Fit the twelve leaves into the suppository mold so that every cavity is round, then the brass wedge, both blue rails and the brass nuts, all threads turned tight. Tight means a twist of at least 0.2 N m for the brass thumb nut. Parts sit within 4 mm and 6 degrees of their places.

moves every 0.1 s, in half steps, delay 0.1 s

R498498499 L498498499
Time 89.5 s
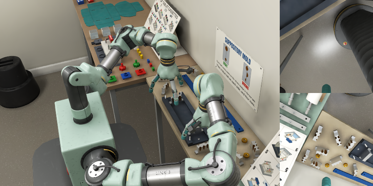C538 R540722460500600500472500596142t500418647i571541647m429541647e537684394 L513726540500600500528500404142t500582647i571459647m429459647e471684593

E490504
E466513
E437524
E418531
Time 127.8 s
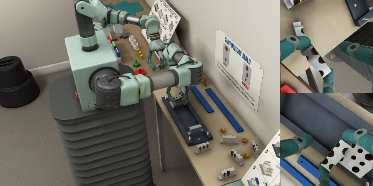C538 R529769577511592462475540588053t500470644i533515646m466515646e535699531 L507760644512591459525458413054t500531645i534485646m467485646e432695683

R498534499
R498528499
R498520501
R497512503
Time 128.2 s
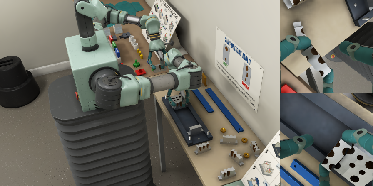C538 R528776577511592463475539589053t500470644i534515646m466515646e534704531 L507760644512591459525458413054t500531645i534485646m467485646e432695683

R497506503
R497502503i489497498m510498498
R498500501t500496501i493500499m506500499
Rt500488502i502505500m498505500
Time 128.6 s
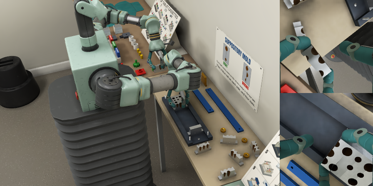C538 R528778578511592463475539589053t500470644i534515646m467514646e533705532 L507760644512591459525458413054t500531645i534485646m467485646e432695683

Rt500483502i508508501m492508501
Ri508509501m492509501
Ri507508501m493508501
R499494498i502503500m497503500
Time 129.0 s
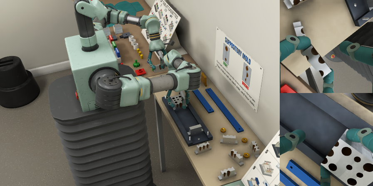C538 R528778578511592463475539589073t500455646i539521647m461521647e533705533 L507760644512591459525458413054t500531645i534485646m467485646e432695683

R497484497t500496500i503502500m497502500
R499470496500498500500t500497500
R504454487502486501500i502501500
R512444479502472501500
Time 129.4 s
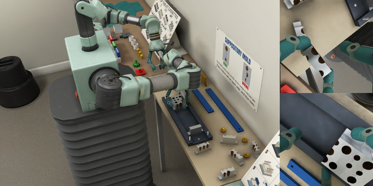C538 R528776578511592463474539589084t500450646i543525647m457525647e534703532 L507760644512591459525458413054t500531645i534485646m467485646e432695683

R526450462504446501500
R538464448505424504500
R548478435507402506500
R555484424507386506500
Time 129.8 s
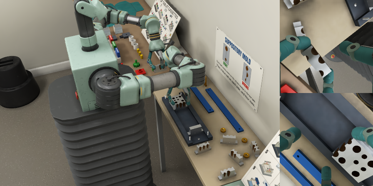C538 R532769574518593468455537582085t500450646i544525647m456525647e538697527 L507760644512591459525458413054t500531645i534485646m467485646e432695683

R560488419506378508500
R561488418506374508500
R563490418504372509500
R563490418503372511500
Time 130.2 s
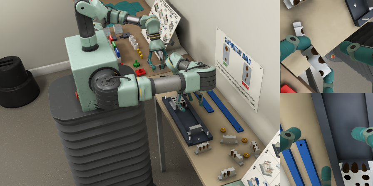C538 R541768564529595486415532542085t500450646i544525647m456525647e545690508 L507760644512591459525458413054t500531645i534485646m467485646e432695683

R563492416501372511500
R565492419499372510500
R565494419497372510500
R564494421495374509500
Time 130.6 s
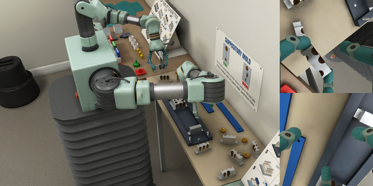C538 R551767552526597506406526479085t500450646i544525647m456525647e547686483 L507760644512591459525458413054t500531645i534485646m467485646e432695683

R563494424494378507500
R562494428494382507500e485466435
R561496430495386505500
R561496432493388504500
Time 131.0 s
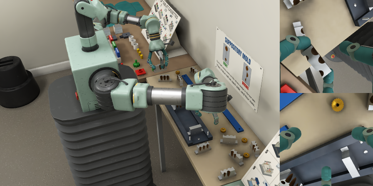C538 R561767541513598515437520425085t500450646i544525647m456525647e545681467 L507760644512591459525458413054t500531645i534485646m467485646e432695683

R561498432493386502500
R560500430492384500500
R561500430490382499500
R560502428490380497500
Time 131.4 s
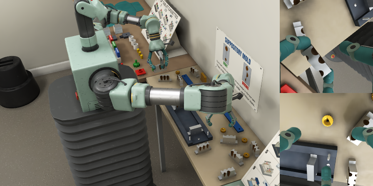C538 R570767531502599516489516402085t500450646i544525647m456525647e543678463 L507760644512591459525458413054t500531645i534485646m467485646e432695683

R562502428491378495500
R563504426491376495500
R563504426491372493500
R563504424492370491500
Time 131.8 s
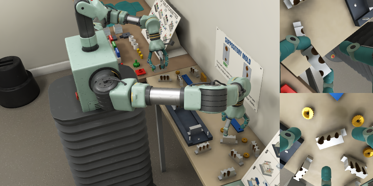C538 R579767520495599510549511414085t500450646i544525647m456525647e543678463 L507760644512591459525458413054t500531645i534485646m467485646e432695683

R563506424493370490500
R561504426495378488500
R555502432497388489500
R543500444498408491500
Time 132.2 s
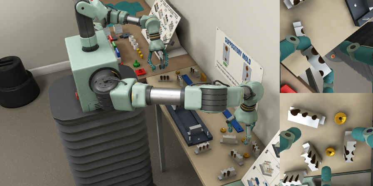C538 R589769509496600503593505463085t500450646i544525647m456525647e544679464 L507760644512591459525458413054t500531645i534485646m467485646e432695683

R531500457498430493500
R518500472499456496500
R509498484499476496500
R502498492
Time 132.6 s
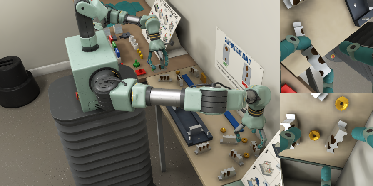C538 R596769501499600501600501506085t500450646i544525647m456525647e543680463 L507760644512591459525458413054t500531645i534485646m467485646e432695683

hold
hold
hold
hold
hold
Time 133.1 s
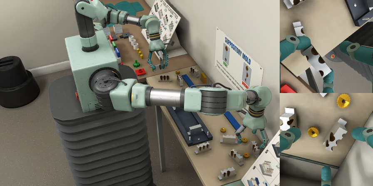C538 R596769501500600501600500508085t500450646i544525647m456525647e543680463 L507760644512591459525458413054t500531645i534485646m467485646e432695683

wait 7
R496510499t500503500i497498500m503499500
R496524501i496498500m504498500
R496542501498500501500t500507500i492495499m508495499
R496554501t500502500i498499500m502499500
R496556499i501500500m499500500
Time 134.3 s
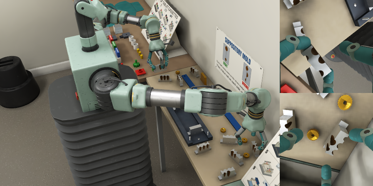C538 R596773501500600500600500508074t500454646i539522646m461522646e544682464 L507760644512591459525458413054t500531645i534485646m467485646e432695683

R496552499t500504500i497498500m503498500
R497538497t500512500i490494500m510494500
R497524497
R499512498t500501500i498499500m502499500
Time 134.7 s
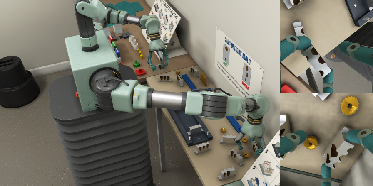C538 R596781501500600499600501508060t500464647i534519647m466519647e544688466 L507760644512591459525458413054t500531645i534485646m467485646e432695683

Rt500500499i495498498m505498498
Rt500503498i490496497m510496497
Rt500508498i487494497m513494497
R499498498i488495497m512495497
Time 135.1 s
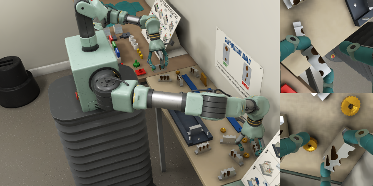C538 R596782501500600499600500508058t500465645i534517646m466517646e544689467 L507760644512591459525458413054t500531645i534485646m467485646e432695683

R499496498
R499484498
R498470499
R498448499
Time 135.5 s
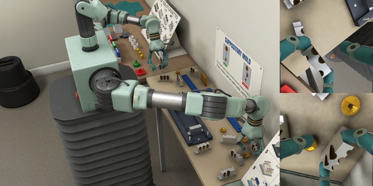C538 R596781501499600499600501508053t500470645i534515646m466515646e544688466 L507760644511591459525458413054t500531645i534485646m467485646e432695683

R496432499501502498500
R490422506501512498500
R484420514500528500500
R471438527500554500500
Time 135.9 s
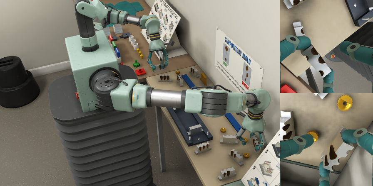C538 R596772502500600500600500506053t500470645i534515646m466515646e544683464 L507760644512591459525458413054t500531645i534485646m467485646e432695683

R459458540500578500500e498464506
R448476552500600500500e501476511
R439484560500614500500e502478515
R434488564502624501500
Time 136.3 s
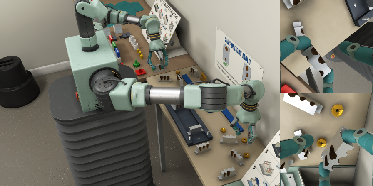C538 R590766508500600499594500467053t500470645i534515646m466515646e543677464 L507760644512591459525458413054t500531645i534485646m467485646e432695683

R433488566502628501500
R431490568500630500500
R433490568500630500500
R433492568500630500500
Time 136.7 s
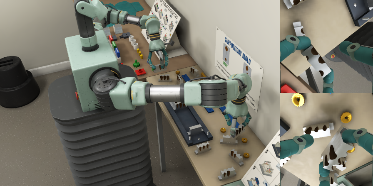C538 R580765518500600500554500416053t500470645i534515646m466515646e544674466 L507760644512591459525458413054t500531645i534485646m467485646e432695683

R433492568500630500500
R433494568500630500500
R433494566500630500500
R431496566500630500500
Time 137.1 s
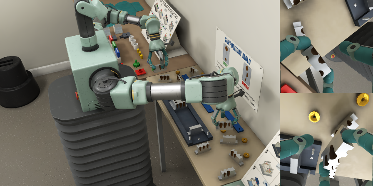C538 R570764529500600500489500401053t500470645i534515646m466515646e545674470 L507760644511591459525458413054t500531645i534485646m467485646e432695683

R431496566500630500500
R433496568500630500500
R433498566500630500500
R433500566500630500500
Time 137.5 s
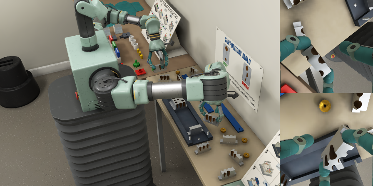C538 R560764539500600500429500430053t500470645i534515646m466515646e546676475 L507760644512591459525458413054t500531645i534485646m467485646e432695683

R433500566500630500500e506526558
R433502566500630500500e505526562
R433502566500630500500e504532559
R433502568500630500500e503534561
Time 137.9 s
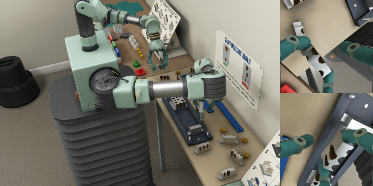C538 R549764551500600500400500498053t500470645i534515646m466515646e547680485 L507760644512591459525458413054t500531645i534485646m467485646e432695683

R431504566500632500500e499542562 Le506504500
R433504568500630500500
R433504566500630500500
R436504563500622500500
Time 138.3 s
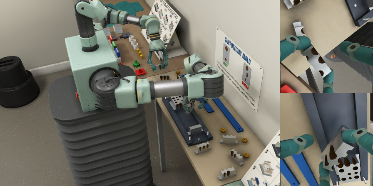C538 R539765562500600500421500561053t500470645i534515646m466515646e547687495 L507760644512591459525458413054t500531645i534485646m467485646e432695683

R442506556500612500500
R452504545500592500500
R463504533501570498500
R477502521501544498500
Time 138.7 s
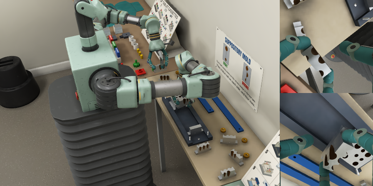C538 R532767570500600499463500593053t500470645i534515646m466515646e546693503 L507760644512591459525458413054t500531645i534485646m467485646e432695683

R487500509
R493498502502510501500
hold
hold
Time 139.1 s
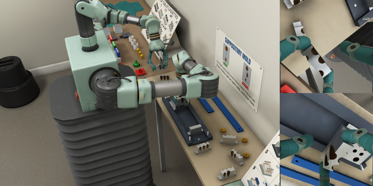C538 R530767571500600500473500596053t500470645i534515646m466515646e545694504 L507760644512591459525458413054t500531645i534485646m467485646e432695683

R499496498500500500500
hold
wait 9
R496508499504500501500
R494520498508500502500
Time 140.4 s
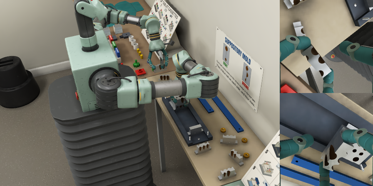C538 R530767571500600500473500596053t500470645i534515646m466515646e545694504 L507760644512591459525458413054t500531645i534485646m467485646e432695683

R494534498
R496542499
R499544498
R499542498502500499500
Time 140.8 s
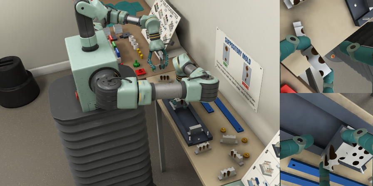C538 R530772572499600503473497596053t500470645i534515646m466515646e545700503 L507760644512591459525458413054t500531645i534485646m467485646e432695683

R499536498
R498528499
R498520501
R495512503
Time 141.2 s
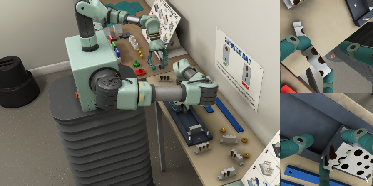C538 R530778572499600503473497596053t500470645i534515646m466515646e544703503 L507760644512591459525458413054t500531645i534485646m467485646e432695683

R496506505
hold
R498500501t500495501i493500499m507500499
Rt500488502i502505501m498505501
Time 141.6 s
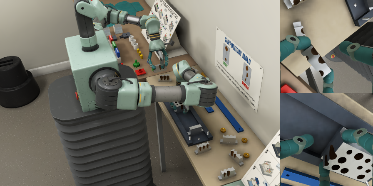C538 R530780573499600503473497596053t500470645i534515646m466515646e543704504 L507760644512591459525458413054t500531645i534485646m467485646e432695683

Rt500483502i508508501m492508501
Ri508509500m492509500
Ri507507500m493507500
R499496498i502503500m498503500
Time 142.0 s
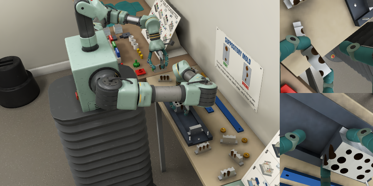C538 R530780573499600503473497596076t500454647i540522646m460522647e543704504 L507760644512591459525458413054t500531645i534485646m467485646e432695683

R499484498t500496500i503502500m497502500
R499470496
R499450496i502501500
R500436494t500499500
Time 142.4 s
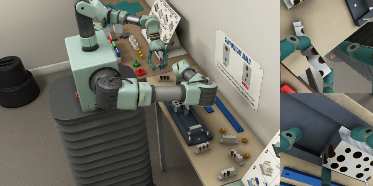C538 R530778573499600503473496596083t500450647i543524646m457525646e544704504 L507760644512591459525458413054t500531645i534485646m467485646e432695683

R504440480498500499500
R509454461494500498500
R523470427488500497500
R533480397485498496500
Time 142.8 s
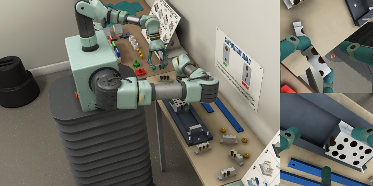C538 R530770571500600503473497596085t500449647i544525646m456525646e545698502 L507760644512591459525458413054t500531645i534485646m467485646e432695683

R544484369481498495500
R549486350479498494500
R552486338477500493500e502448397
R554486332475500493500
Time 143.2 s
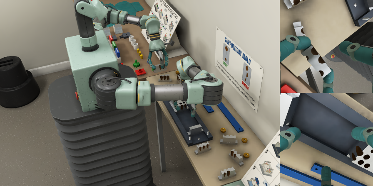C538 R536768554502600494472506596085t500449647i544525646m456525646e547692490 L507760644512591459525458413054t500531645i534485646m467485646e432695683

R554486332475500493500
R554486332475498493500
R554490332474498495500
R554492332474500495500
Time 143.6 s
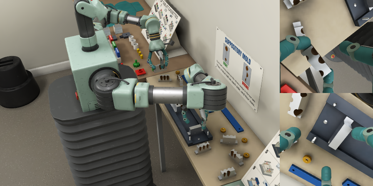C538 R545766529506598482472519594085t500449647i544525646m456525646e546684473 L507760644512591459525458413054t500531645i534485646m467485646e432695683

R554496332475500493500
R554498332475500493500
R552500332475498493500e466474415
R553502334475498493500e466476424
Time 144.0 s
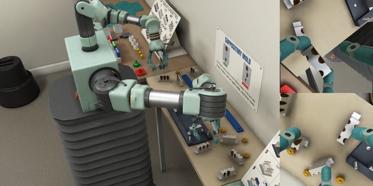C538 R555765500510594468473534590085t500449647i544525646m456525646e540679454 L507760644512591459525458413054t500531645i534485646m467485646e432695683

R551504342476498491500 L499496498
R545504355477500491500
R538504382481500493500
R528502410487500496500
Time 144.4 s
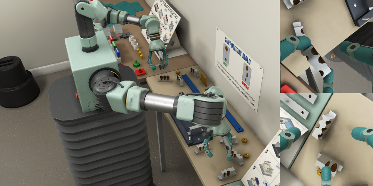C538 R562766479513590458473544586085t500449647i544525646m456525646e536676446 L507760644512591459525458413054t500531645i534485646m467485646e432695683

R516500444
R507498469494500498500
hold
hold
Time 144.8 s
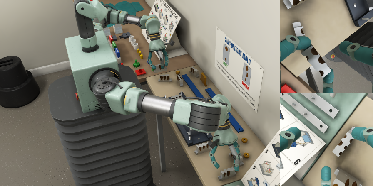C538 R566766467514587453474549583085t500449647i544525646m456525646e533676441 L507760643512591459525458413054t500531645i534485646m467485646e432695683

hold
R498498499
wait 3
R498500501
hold
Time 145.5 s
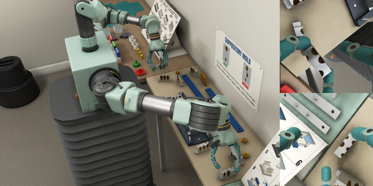C538 R566766467515586452474550583085t500449647i544525646m456525646e533676441 L507760643512591459525458413054t500531645i534485646m467485646e432695683

hold
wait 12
R499510498t500503500i498499500m502499500
R499524496i496498500m504498500
R499542496502500501500t500507499i491495499m509495499
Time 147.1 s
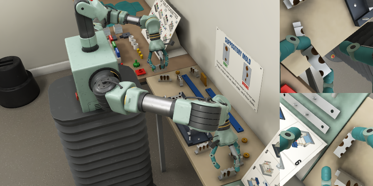C538 R566767467515586452474550583083t500451647i543525647m457525646e534677441 L507760644512591459525458413054t500531645i534485646m467485646e432695683

R499554496t500502500i498499500m502499500
R499556498
R499552498t500503501i497498501m503498501
R496538499t500512500i490494500m510494500
